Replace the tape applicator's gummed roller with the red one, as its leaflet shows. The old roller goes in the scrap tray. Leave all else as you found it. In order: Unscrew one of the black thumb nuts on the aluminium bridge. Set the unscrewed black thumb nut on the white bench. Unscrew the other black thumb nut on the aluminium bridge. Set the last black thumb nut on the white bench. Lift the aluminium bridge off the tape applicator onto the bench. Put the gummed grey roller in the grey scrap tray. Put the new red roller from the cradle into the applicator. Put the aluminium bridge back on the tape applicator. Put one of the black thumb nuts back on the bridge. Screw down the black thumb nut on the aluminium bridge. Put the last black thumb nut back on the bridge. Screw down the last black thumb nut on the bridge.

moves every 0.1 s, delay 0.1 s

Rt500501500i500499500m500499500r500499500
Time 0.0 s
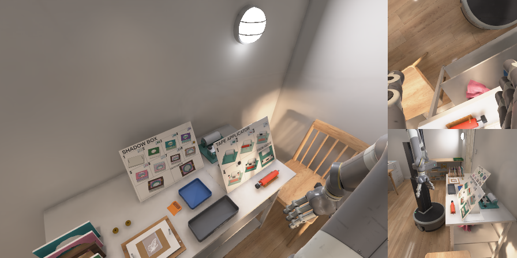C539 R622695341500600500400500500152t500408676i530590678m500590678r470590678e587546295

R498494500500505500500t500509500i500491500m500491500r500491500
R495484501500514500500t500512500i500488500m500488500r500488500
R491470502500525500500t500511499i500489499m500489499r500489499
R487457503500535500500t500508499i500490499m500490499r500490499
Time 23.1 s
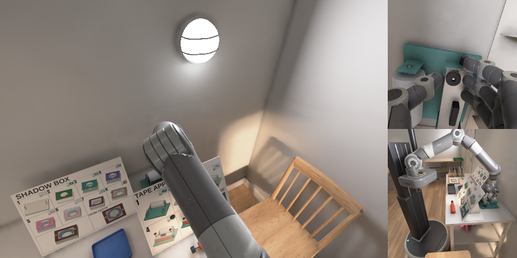C539 R478709408500600500557500418033t500471676i530526678m500527678r470527678e485581329

Rt500503500i500497500m500496500r500497500
Rt500510500i500495500m500494500r500490500
Ri500495500
Rt500505500i500495500m500494500r500495500
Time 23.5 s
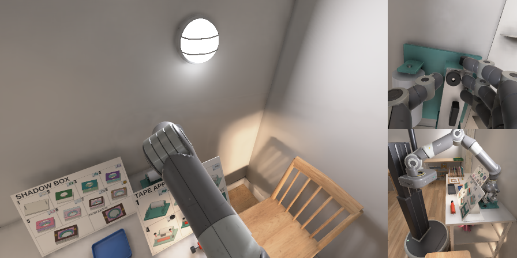C539 R478709409500600500558500418025t500476676i530523678m500524679r470522678e485581329

Rt500499500i500495500m500500499r500497500
Rt500502499i500499500m500497499r500499500
Rt500508497i500498499m500494498r500497499
Rt500514495i500496498m500491498r500494498
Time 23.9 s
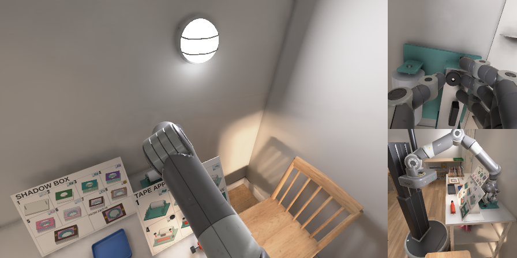C539 R478709409500600500558500418023t500477676i530519678m500523678r470517678e485581329

R500500500500498500500t500515494i500495497m500491497
R501500499500478500500t500514495i500496498m500490497r500495498
R501500499500455500500i500497499m500489496
R501500499500444500500
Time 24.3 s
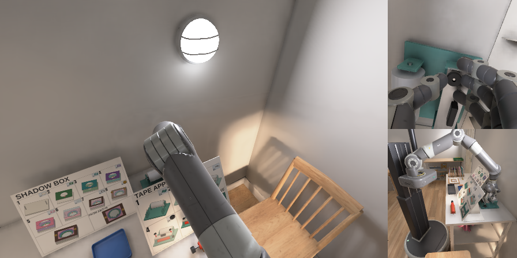C539 R478709409500600500568500427020t500481675i530515676m500524679r470512676e486580330

R502500499500442500500t500512496
R502500499500441500500m500488496
R502499499500441501500
R503500500500441501500
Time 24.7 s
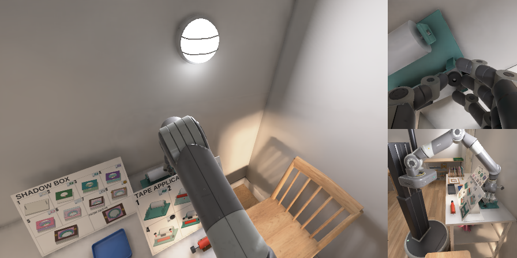C539 R478709408500600500600500505020t500481675i530513675m500524678r470511675e494577333

R503500501500441500500
R502499501500442500500
R502500501500442500500
R502500502500442501500
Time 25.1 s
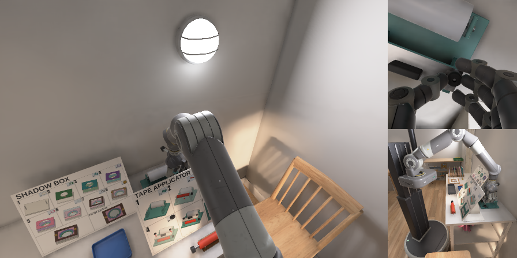C539 R478709408500600500558500581020t500481675i530513675m500524678r470511675e503575337

R501499502500444501500
R501500503500444500500
R500500503500444500500e520505509
R500499503500444501500
